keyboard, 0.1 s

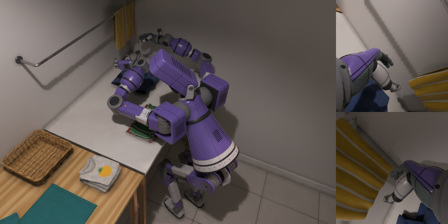R -150 963 1763, -96 28 -9, -5 13 99, 64, tips 14 8 124, 21 86 125, 4 87 125, -13 87 122. L -251 963 1507, -27 19 94, 92 -24 31, 64, tips 15 -7 124, 21 -86 126, 4 -87 126, -13 -87 122. Base. Camera 2032, 4 69 72, 100 -5 0

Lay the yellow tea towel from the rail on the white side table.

B 13 1 -1.2
